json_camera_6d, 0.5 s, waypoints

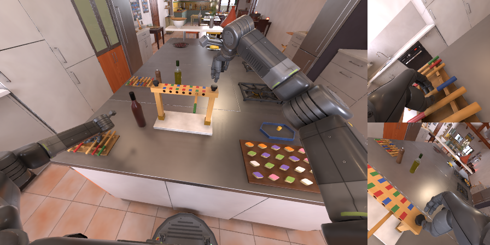R 153 -216 594, 0 71 71, 1 -71 71, 20, tips 15 29 124, 24 64 125, 7 65 126, -10 40 66, -21 39 60. L -504 102 706, -19 67 72, 97 24 4, 7, tips 15 -36 124, 23 -58 125, 6 -58 125, -10 -40 61, -21 -39 56. Base. Head 4 45. Camera 604, 0 -70 -71
{"right": {"position": [0.153, -0.216, 0.594], "rotation": [-1.000, -0.007, 0.006, 0.009, -0.706, 0.708], "gripper": 0.020, "thumb": [0.015, 0.029, 0.124], "index": [0.024, 0.064, 0.125], "middle": [0.007, 0.065, 0.126], "ring": [-0.010, 0.040, 0.066], "little": [-0.021, 0.039, 0.060]}, "left": {"position": [-0.504, 0.102, 0.706], "rotation": [0.145, -0.701, 0.698, 0.971, 0.237, 0.037], "gripper": 0.007, "thumb": [0.015, -0.036, 0.124], "index": [0.023, -0.058, 0.125], "middle": [0.006, -0.058, 0.125], "ring": [-0.010, -0.040, 0.061], "little": [-0.021, -0.039, 0.056]}, "base": [0.000, 0.000, 0.000], "head": [0.063, 0.786]}

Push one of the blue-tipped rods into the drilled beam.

{"right": {"position": [0.154, -0.216, 0.594], "rotation": [-1.000, -0.018, 0.017, 0.025, -0.708, 0.705], "gripper": 0.020, "thumb": [0.015, 0.029, 0.125], "index": [0.024, 0.065, 0.125], "middle": [0.007, 0.065, 0.125], "ring": [-0.010, 0.040, 0.066], "little": [-0.021, 0.039, 0.059]}, "left": {"position": [-0.504, 0.092, 0.697], "rotation": [0.154, -0.701, 0.696, 0.969, 0.244, 0.032], "gripper": 0.000, "thumb": [0.016, -0.047, 0.120], "index": [0.022, -0.052, 0.123], "middle": [0.005, -0.053, 0.123], "ring": [-0.010, -0.041, 0.058], "little": [-0.021, -0.041, 0.052]}, "base": [0.000, 0.000, 0.000], "head": [0.060, 0.786]}
